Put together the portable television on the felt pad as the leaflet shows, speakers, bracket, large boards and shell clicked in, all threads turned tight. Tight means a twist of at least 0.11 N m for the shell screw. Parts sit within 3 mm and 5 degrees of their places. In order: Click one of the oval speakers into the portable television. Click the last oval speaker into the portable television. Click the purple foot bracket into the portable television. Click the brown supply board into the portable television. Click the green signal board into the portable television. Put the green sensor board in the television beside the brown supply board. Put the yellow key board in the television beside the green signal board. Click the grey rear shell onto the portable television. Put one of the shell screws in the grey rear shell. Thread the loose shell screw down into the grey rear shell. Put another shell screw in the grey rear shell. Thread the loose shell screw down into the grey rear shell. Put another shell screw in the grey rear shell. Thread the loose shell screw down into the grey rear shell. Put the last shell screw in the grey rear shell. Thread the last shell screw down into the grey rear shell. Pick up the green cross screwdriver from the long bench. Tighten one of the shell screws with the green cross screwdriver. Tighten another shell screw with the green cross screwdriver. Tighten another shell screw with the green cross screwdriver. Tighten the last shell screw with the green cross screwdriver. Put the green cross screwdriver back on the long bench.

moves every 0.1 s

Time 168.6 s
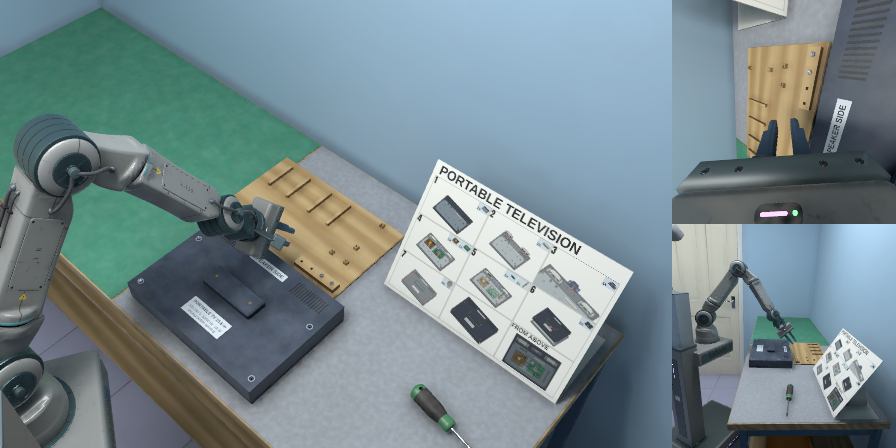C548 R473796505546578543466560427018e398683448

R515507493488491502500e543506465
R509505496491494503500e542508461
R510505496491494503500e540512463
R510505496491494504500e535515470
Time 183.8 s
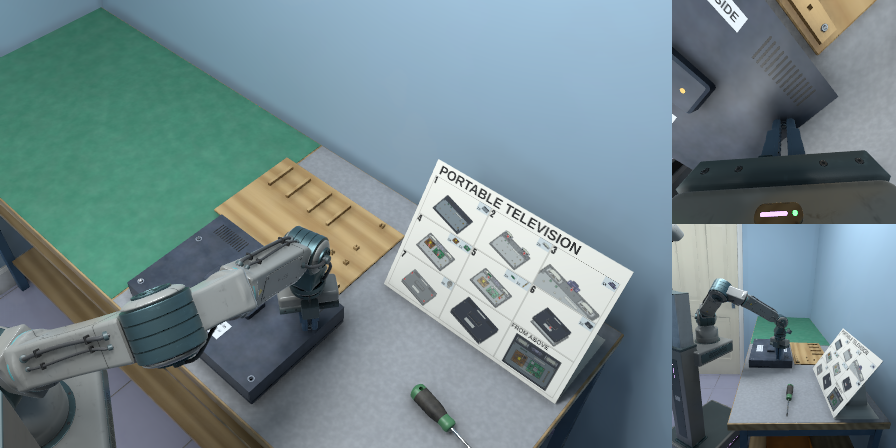C548 R484807458500600500600500506008e440709392

R499500500499560500500
R499500500499559500500e492486516
R499500500500559500500
R499500500500560500500
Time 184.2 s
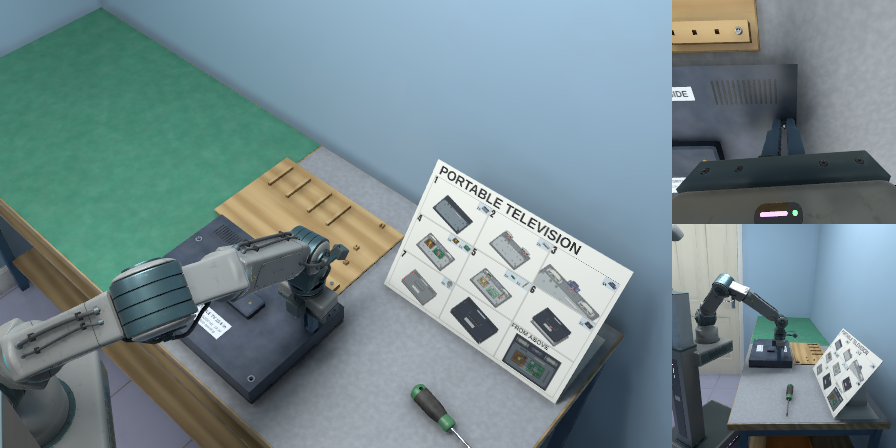C548 R484807458500600500571500429008e437703399

R499500500500560500500e491487518
R499500500499560500500
R499500500500560500500e492490517
R499500500500560500500
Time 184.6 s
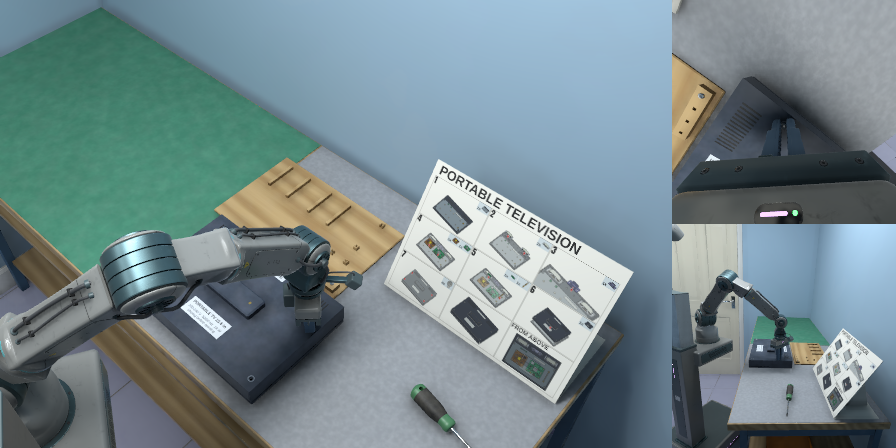C548 R484807458500600500493500400008e433698407

R499500500500559500500
R499500500499559500500e491492519
R499500500499560500500
R499500500500560500500e492494517
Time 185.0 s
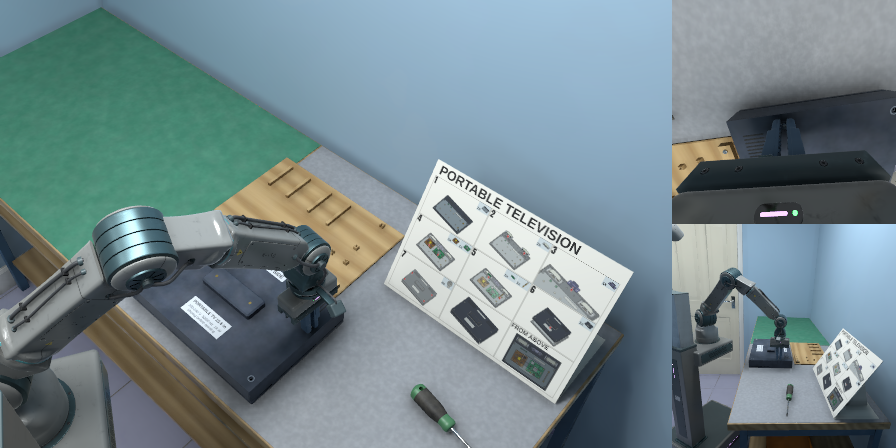C548 R484807458500600500421500439008e430695414

R499500500500559500500
R499500500500559500500
R499500500500560499500e492496518
R499500500499560499500
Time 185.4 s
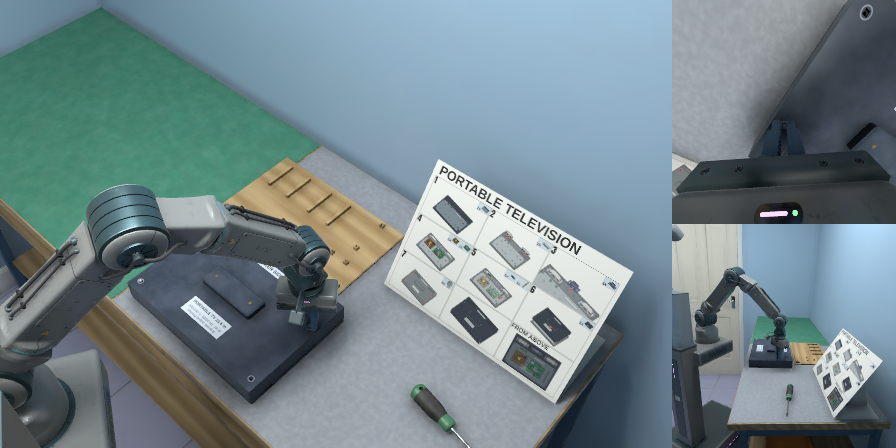C548 R484807458500600500402500519008e426693422

R499500500500559500500
R499500500500555500500
R500500500500536500500e493499518
R500500500500515500500
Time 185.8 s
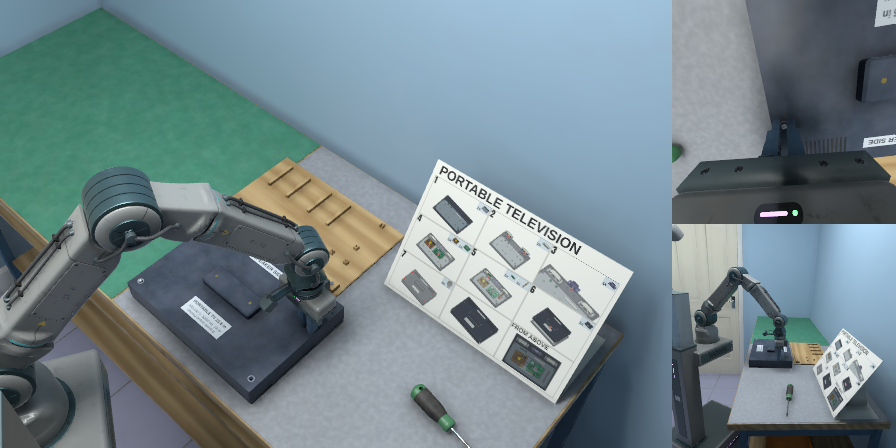C548 R484807458500600500432500573008e423692430

hold
hold
R500500500500500500510
R500500500500500500508
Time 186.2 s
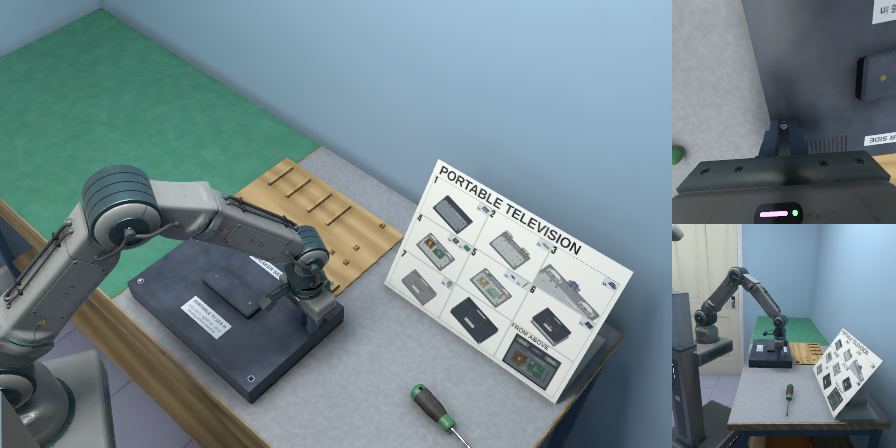C548 R484807458500600500432500574018e423692430

hold
hold
R500500500500496500500
R500500500500476500500
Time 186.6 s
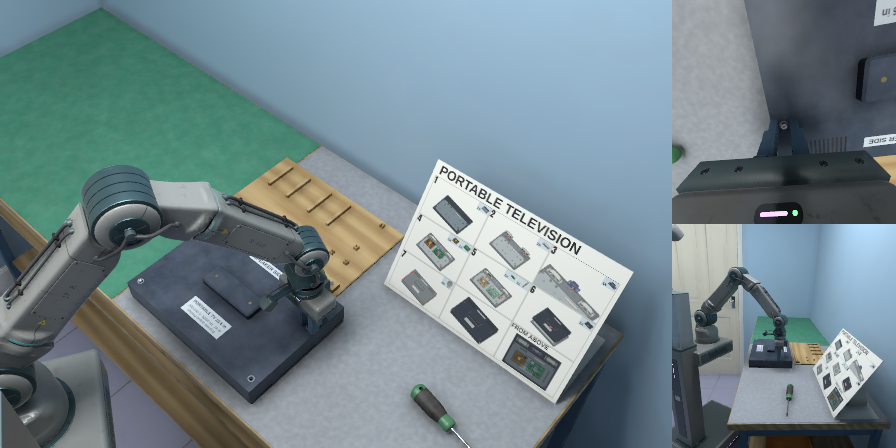C548 R484808458500600500429500570016e423692430

R500500500500455500500
R500500500500443500500e508502482
R500500500500440500500
R500500500500440500500e509503480
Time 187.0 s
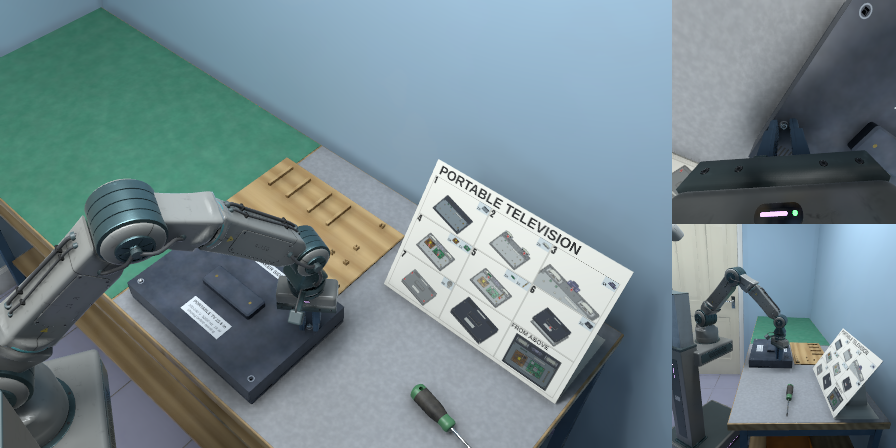C548 R484807458500600500400500498016e425692424

R499500500500440500500
R499500500500441501500
R500500500500441501500e509506480
R500500500500441500500
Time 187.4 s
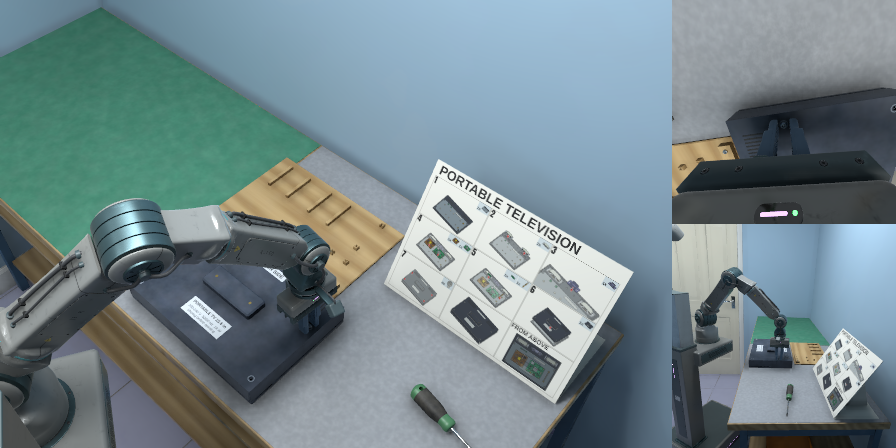C548 R484808458500600500435500424016e429694417

R500500499500440500500e509507479
R499500500500440500500
R500500500500440500500
R500500500500441501500e510510481
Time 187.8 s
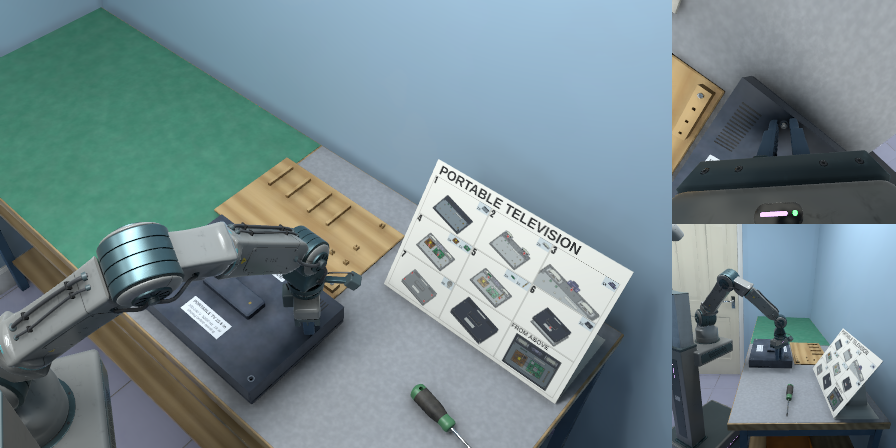C548 R484807458500600500514500401016e432697409

R500500500500441501500
R500501500500441500500e510513480
R500500500500440500500
R499500500500440500500
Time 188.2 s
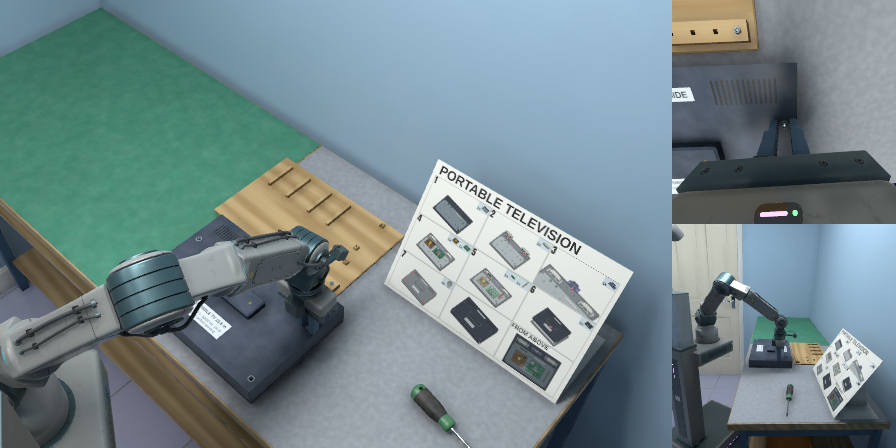C548 R484807458500600500583500445016e436701401

R500500500500440500500e509514483
R500501500500440500500
R500500500500441501500
R500500500500441501500e509516485
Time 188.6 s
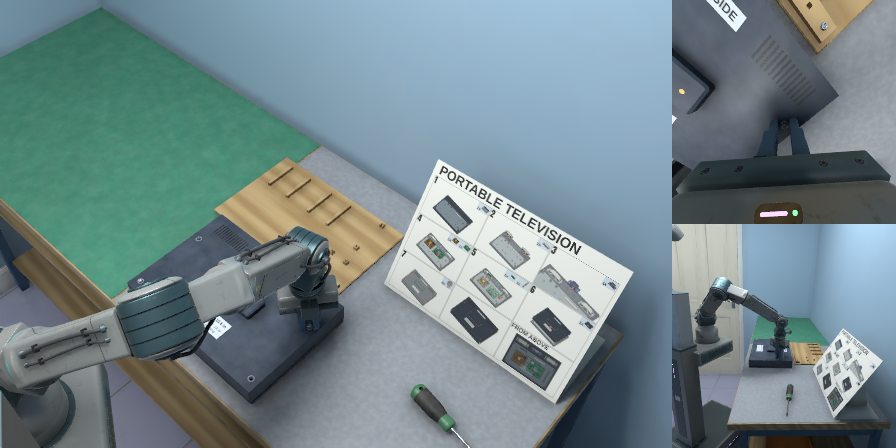C548 R484807458500600500597500525016e439707394

R500500501500440500500
R500501500500440500500e508518485
R499500500500440500500
R499500500500441500500e507518487
